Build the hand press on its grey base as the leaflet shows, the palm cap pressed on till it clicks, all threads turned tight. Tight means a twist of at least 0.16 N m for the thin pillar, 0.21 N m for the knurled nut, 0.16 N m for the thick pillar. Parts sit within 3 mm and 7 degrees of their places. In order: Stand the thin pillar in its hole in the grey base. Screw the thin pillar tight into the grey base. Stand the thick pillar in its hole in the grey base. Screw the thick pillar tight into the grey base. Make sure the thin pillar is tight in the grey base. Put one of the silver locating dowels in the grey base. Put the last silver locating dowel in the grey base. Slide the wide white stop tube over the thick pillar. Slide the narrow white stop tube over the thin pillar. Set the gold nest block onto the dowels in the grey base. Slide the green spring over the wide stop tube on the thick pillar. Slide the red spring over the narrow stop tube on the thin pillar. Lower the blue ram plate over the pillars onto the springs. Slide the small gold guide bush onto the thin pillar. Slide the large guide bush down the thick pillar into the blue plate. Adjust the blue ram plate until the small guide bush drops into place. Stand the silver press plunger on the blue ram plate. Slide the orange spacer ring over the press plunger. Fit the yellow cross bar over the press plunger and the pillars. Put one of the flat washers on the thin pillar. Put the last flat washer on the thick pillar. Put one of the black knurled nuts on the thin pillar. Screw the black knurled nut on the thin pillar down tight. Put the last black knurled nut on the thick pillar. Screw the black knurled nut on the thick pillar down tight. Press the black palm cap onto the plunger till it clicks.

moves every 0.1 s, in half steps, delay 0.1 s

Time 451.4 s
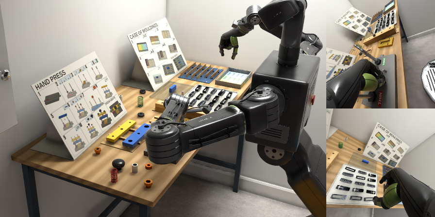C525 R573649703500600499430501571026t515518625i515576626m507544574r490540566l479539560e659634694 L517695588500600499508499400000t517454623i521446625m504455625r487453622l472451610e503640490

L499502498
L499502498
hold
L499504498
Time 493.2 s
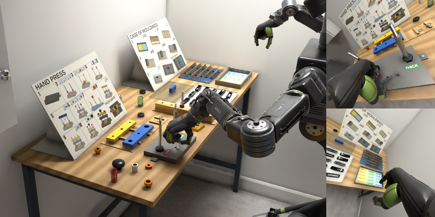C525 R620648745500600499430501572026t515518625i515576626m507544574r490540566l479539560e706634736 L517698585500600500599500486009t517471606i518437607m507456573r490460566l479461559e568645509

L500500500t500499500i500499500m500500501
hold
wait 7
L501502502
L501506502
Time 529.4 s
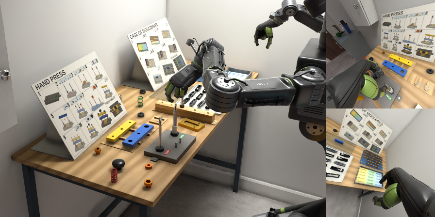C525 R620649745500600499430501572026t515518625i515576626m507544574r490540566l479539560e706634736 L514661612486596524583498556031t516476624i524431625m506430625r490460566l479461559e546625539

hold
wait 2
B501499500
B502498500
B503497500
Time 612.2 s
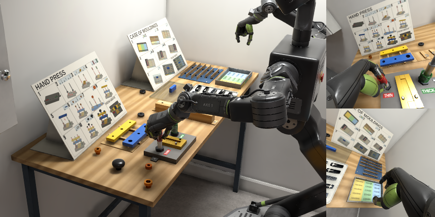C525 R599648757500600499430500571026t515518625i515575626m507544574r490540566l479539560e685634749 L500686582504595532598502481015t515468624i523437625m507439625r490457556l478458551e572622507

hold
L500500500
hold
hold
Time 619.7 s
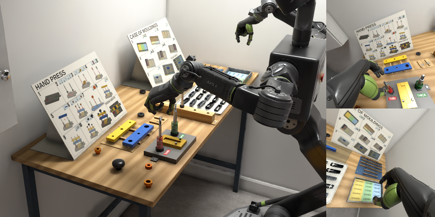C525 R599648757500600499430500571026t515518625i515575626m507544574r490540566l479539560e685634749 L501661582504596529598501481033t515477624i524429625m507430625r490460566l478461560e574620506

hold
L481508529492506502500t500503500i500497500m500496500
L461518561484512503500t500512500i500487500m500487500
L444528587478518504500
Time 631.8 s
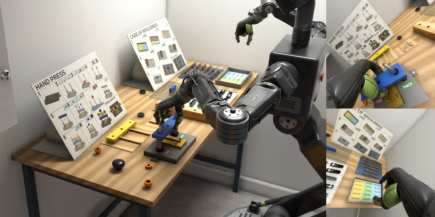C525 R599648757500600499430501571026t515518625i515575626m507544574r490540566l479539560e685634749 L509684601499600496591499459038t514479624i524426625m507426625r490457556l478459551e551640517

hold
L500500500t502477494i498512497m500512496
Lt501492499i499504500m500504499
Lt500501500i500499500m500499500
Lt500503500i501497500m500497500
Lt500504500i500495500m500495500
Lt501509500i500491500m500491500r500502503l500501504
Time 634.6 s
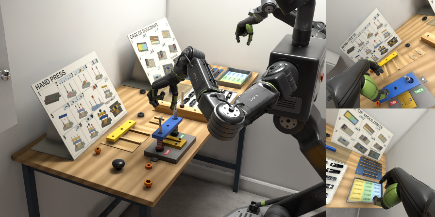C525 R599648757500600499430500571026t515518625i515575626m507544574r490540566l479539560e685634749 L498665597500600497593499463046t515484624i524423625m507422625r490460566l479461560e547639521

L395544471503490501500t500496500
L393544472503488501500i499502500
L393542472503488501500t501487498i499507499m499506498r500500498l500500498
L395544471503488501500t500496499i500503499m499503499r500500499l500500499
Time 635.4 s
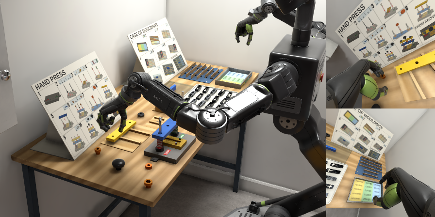C525 R599649757500600499430501571026t515518625i515575626m507544574r490540566l479539560e685634749 L453685585501600500598499479037t515479624i523427625m506427625r490460566l479461560e536649534

L439552485501494502500
L475548494
L495532498
L502512499
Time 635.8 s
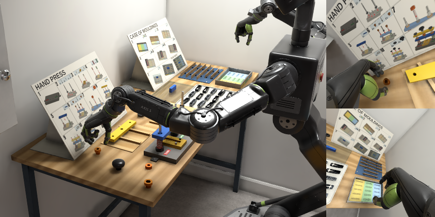C525 R598649757500600499430501571026t515518625i515575626m507544574r490540566l479539560e685634749 L444695583501600500598499481038t515479624i523427625m506427625r490460566l479461559e534653540

hold
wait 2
L500498500
L500500500
L498508501499498503500
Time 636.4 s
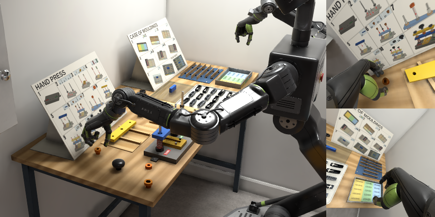C525 R599649757500600499430501571026t515518625i515575626m507544574r490540566l479539560e685634749 L445696583501600500598499481038t515479624i523427625m506427625r490460566l479461559e534653540

L498518501
L498524501
L499522498
hold
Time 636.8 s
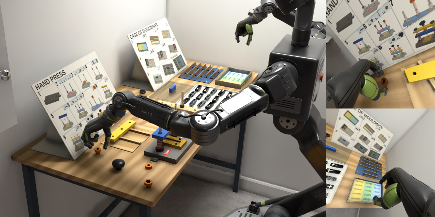C525 R599649757500600499430501571026t515518625i515575626m507544574r490540566l479539560e685634749 L444700583500600500598500482038t515479624i523427625m506427625r490460566l479461559e534655540

L501502497
L502498499
hold
Lt500494500i500505500m500504500
hold
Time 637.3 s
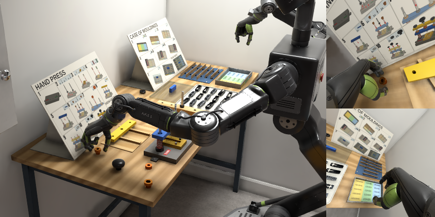C525 R599649757500600499430501571026t515518625i515575626m507544574r490540566l479539560e685634749 L444701583499600500598500482036t515478624i523428625m506427625r490460566l479461559e534655540

Lt500494500i500505500m500505500
Lt500495500i500505500m500505500
Lt500496500i500505500
Lt500496500i500505500m500505500
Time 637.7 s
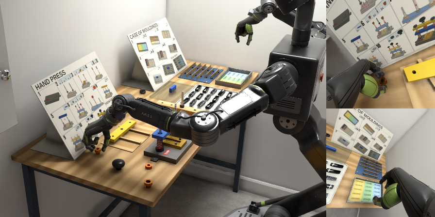C525 R599649757500600499430501571026t515518625i515575626m507544574r490540566l479539560e685634749 L444701583500600500598500482022t515471624i523435625m506434625r490460566l479461559e534655540

Lt500496500i500505500m500505500
Lt500498500i500501500
Lt500499500i500501500m501500500
Lt501494498i500503499m500501499r500500499
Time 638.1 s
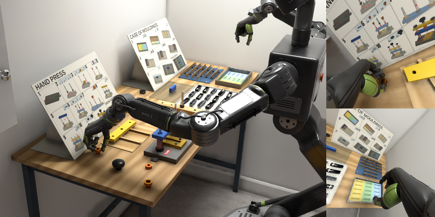C525 R599649757500600499430501571026t515518625i515575626m507544574r490540566l479539560e685634749 L444701583499600500598500482019t515470625i524436626m506437626r490460566l479461559e534655540

Lt501491498i499505499m500503499r500500497l500500497
Lt501493498i499504499m500503499l501500497
Lr500500497
Li500505499m500503499r500500497l501499498
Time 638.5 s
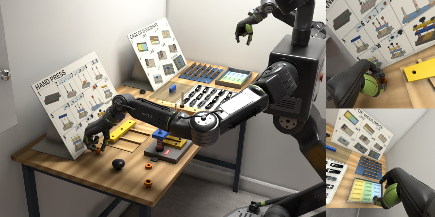C525 R599649757500600499430501571026t515518625i515575626m507544574r490540566l479539560e685634749 L444701583499600500598500482017t515469624i523437626m507437625r490460563l479461557e534655540

Ll500500498
hold
Li499504499r500499498l500499498
L502496499
L502488499
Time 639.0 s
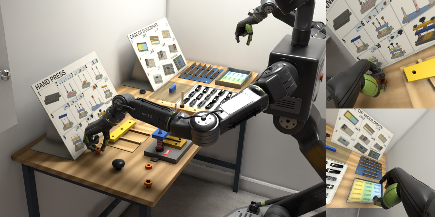C525 R599649757500600499430501571026t515518625i515575626m507544574r490540566l479539560e685634749 L444701583499600500598500482017t515469624i524437626m506437625r490459560l479460554e534655540

L502476499
L504460500
L512448501
L539436499
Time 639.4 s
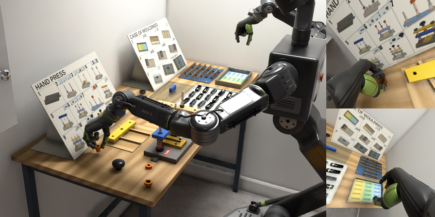C525 R599649757500600499430501571026t515518625i515575626m507544574r490540566l479539560e685634749 L445695583499600500598500482017t515469624i524437626m506437625r490459559l479459554e534653539

L571430499
L592428498r500499499
L599426499t501492498i499505498l500500499e540456441
L602426500t501491498m500504499r500499498
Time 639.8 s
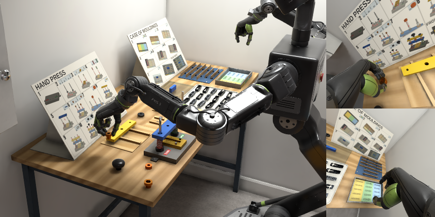C525 R599649757500600499430501571026t515518625i515575626m507544574r490540566l479539560e685634749 L460680583499600500598501482017t515469624i524437626m506437625r490459559l479459553e542646527

L603426502l500499498
L603426502r500499498
L602426500
L602428500
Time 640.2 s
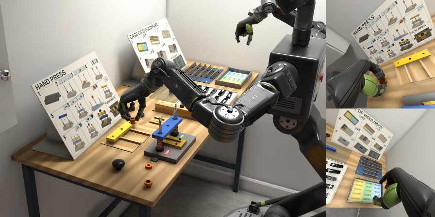C525 R599648757500600499430501571026t515518625i515575626m507544574r490540566l479539560e685634749 L481665583498600500598501482017t515469624i524437625m507437625r490458557l478458552e550637518

L599436499
L575474499
L547514502
L521528501
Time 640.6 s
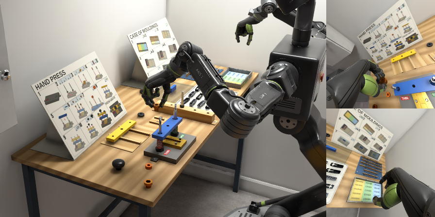C525 R599648757500600499430500571026t515518625i515575626m507544574r490540566l479539560e685634749 L499656583499600500598501482017t515469624i524437625m507438625r490457557l478458551e558631513

L504522500t501494498i499504499m500502498
L498512501r499500501l500501501
Lm500502499
L500500500i500504499
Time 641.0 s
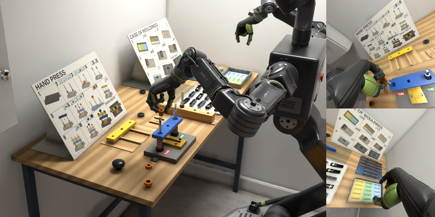C525 R599648757500600499430501571026t515518625i515575626m507544574r490540566l479539560e685634749 L501660583500600500598500482017t515469624i523437625m507437624r490457557l478459552e559630512

hold
hold
hold
hold
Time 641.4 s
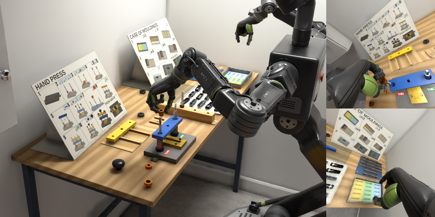C525 R599648757500600499430500571026t515518625i515575626m507544574r490540566l479539560e685634749 L501660583500600500598500482017t515469624i524437625m507437625r489457558l478459552e559630512

hold
hold
L498500501
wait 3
L498498501502500499500
L496500500505500496500
L493502499
L496508500
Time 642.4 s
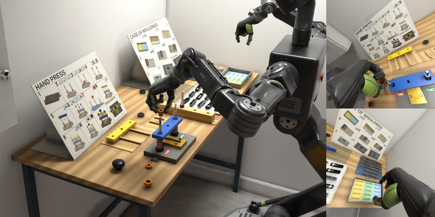C525 R599648757500600499430500571026t515518625i515575626m507544574r490540566l479539560e685634749 L500661583501600502598499482017t515469624i524437625m507437625r489457558l478459552e559630512

L500510500
L502510499
L500510500
L500510500
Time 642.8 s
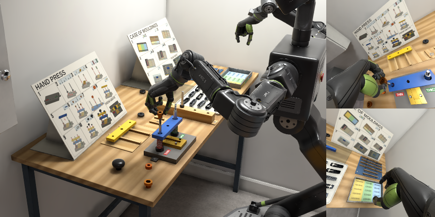C525 R599648757500600499430500571026t515518625i515575626m507544574r490540566l479539560e685634749 L500663583502600502598499482017t515469624i524437625m507437625r489457558l478459552e560630511

L498510501
L498510501
L500510500
L500510500
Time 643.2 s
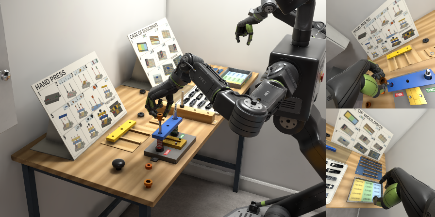C525 R599648757500600499430500571026t515518625i515575626m507544574r490540566l479539560e685634749 L500665583502600502598499482017t515469624i524437625m507437625r489457558l478459552e560630511

L500510500
L499510498
L499510498
L500512500
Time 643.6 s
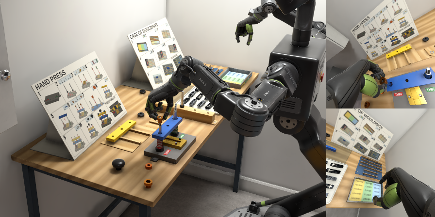C525 R599648757500600499430500571026t515518625i515575626m507544574r490540566l479539560e685634749 L500668583502600502598499482017t515469624i524437625m507437625r489457558l478459552e561629511

L498512501
L498510501
L500510500
L500508500
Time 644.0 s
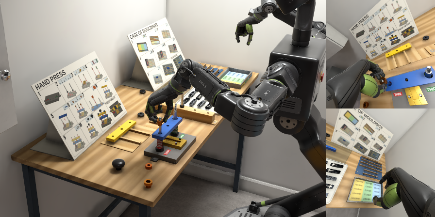C525 R599648757500600499430500571026t515518625i515575626m507544574r490540566l479539560e685634749 L500670583502600502598499482017t515470624i524437625m507437625r489457558l478459552e561629511

hold
hold
L498512501
L498522501502500499500
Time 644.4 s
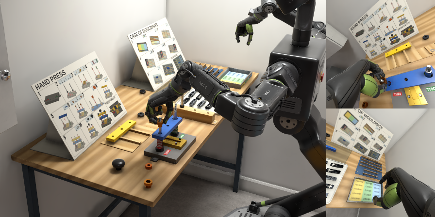C525 R599648757500600499430500571026t515518625i515575626m507544574r490540566l479539560e685634749 L500671583502600502598499482017t515470624i524437625m507437625r489457558l478459552e561629511

L498526501
L498524501
L498514501
Lt501492498
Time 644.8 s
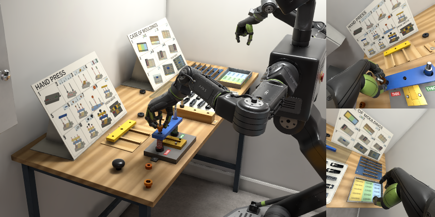C525 R599648757500600499430500571026t515518625i515575626m507544574r490540566l479539560e685634749 L500677583502600503598498482017t515470624i524438625m507438625r489457558l478459552e562629510

L498500501t501493499l501500501
Lt501492498
Lt501490498i499504499m499503499l501500500
Lr500500499l500500499
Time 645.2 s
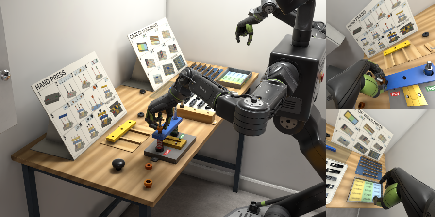C525 R599648757500600499430500571026t515518625i515575626m507544574r490540566l479539560e685634749 L500677583502600503598498482017t515470624i524438625m507438625r489457558l478459553e562629510

L496502502
L496506500m500502499r500500498l500499499
L497510499r500499499l500499499
L497512499
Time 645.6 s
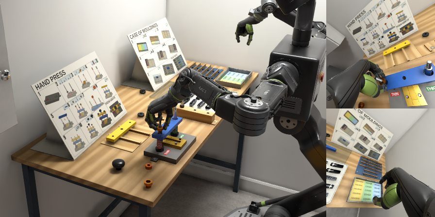C525 R599648757500600499430500571026t515518625i515575626m507544574r490540566l479539560e685634749 L500678583502600503598498482017t515470625i524438625m506439624r490457557l478458552e562629510

L498512501
L498498501
hold
hold
